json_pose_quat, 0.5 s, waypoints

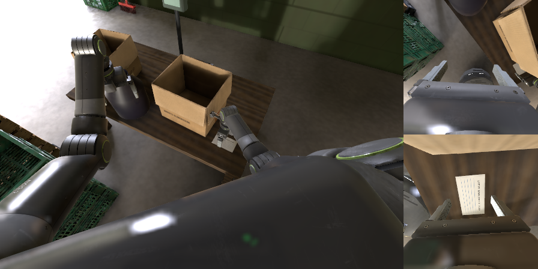R 505 -274 52, 0 0 -100, 68 -73 0, 96. L 648 138 352, 3 0 -100, 0 -100 0, 110. Camera 120 -22 849, 48 -16 -86, -31 -95 0
{"right": {"position": [0.505, -0.274, 0.052], "rotation": [0.001, -0.931, -0.366, -0.001], "gripper": 0.096}, "left": {"position": [0.648, 0.138, 0.352], "rotation": [0.001, 1.000, -0.001, 0.017], "gripper": 0.110}}

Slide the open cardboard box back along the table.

{"right": {"position": [0.475, -0.285, 0.125], "rotation": [0.002, -0.931, -0.365, 0.000], "gripper": 0.110}}
